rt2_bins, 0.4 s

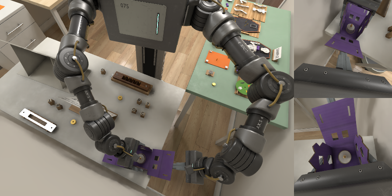R 631 145 33, 0 62 -79, 100 0 0, 86. L 631 286 72, 10 -63 -77, -99 -15 0, 0. Base. Camera 708 181 767, -46 -12 -88, -26 97 1

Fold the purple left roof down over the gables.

0 128 128 128 128 128 128 55 127 86 155 128 128 128 254 128 128 128
